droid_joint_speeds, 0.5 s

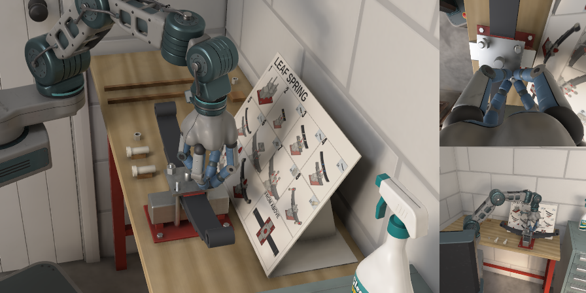R joints 12 70 37 65 0 78 -21, 292 -501 128, 0 0 -100, 49 -87 0, 12, tips 0 -15 157, 16 0 157, 0 16 157, -15 0 157. Torso joints 572. Base. Camera -388 -1307 913, 55 62 -56, 77 -64 5

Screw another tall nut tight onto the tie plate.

[0.00, -0.01, 0.01, -0.01, 0.02, 0.00, 1.96, 1.00, 0.000, 0.000, 0.000, 0.000, 0.000, 0.000, 0.000, 0.000, 0.000, 0.000, 0.000, 0.000, 0.000, 0.000, 0.000, 0.000]
